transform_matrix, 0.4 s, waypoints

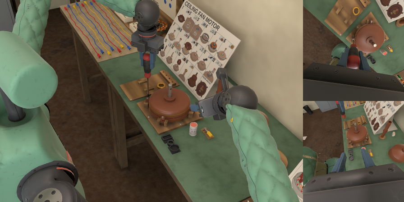R 576 -96 244, 2 77 -64, 100 -2 0, 46. L 550 219 216, 1 1 -100, 52 -85 0, 29. Camera 59 -757 963, 35 68 -65, 89 -46 -1
right matrix: 0.015 1.000 0.016 0.576 0.641 -0.022 0.767 -0.096 0.767 -0.001 -0.641 0.244; gripper: 0.046
left matrix: 0.854 0.520 0.008 0.550 0.520 -0.854 0.010 0.219 0.012 -0.005 -1.000 0.216; gripper: 0.029

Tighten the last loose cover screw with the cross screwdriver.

right matrix: 0.016 1.000 0.015 0.576 0.642 -0.022 0.766 -0.096 0.766 -0.002 -0.643 0.244
left matrix: 0.174 0.985 -0.001 0.550 0.985 -0.174 0.016 0.220 0.016 -0.003 -1.000 0.214; gripper: 0.000
